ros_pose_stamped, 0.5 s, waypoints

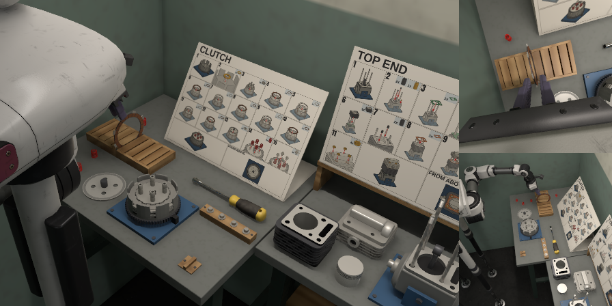R 694 196 941, 36 -8 -93, -21 -98 0, 18. Base. Camera -182 -522 1643, 74 33 -59, 45 -89 6
pose: {position: {x: 0.6944, y: 0.1964, z: 0.9414}, orientation: {x: 0.977, y: -0.103, z: 0.184, w: 0.022}}
gripper: {position: 0.0180}
base: {forward: 0.0000, left: 0.0000, turn_left: 0.000}

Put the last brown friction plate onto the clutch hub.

pose: {position: {x: 0.6990, y: 0.2007, z: 0.9358}, orientation: {x: 0.976, y: -0.096, z: 0.193, w: 0.020}}
base: {forward: -0.0001, left: 0.0000, turn_left: 0.000}
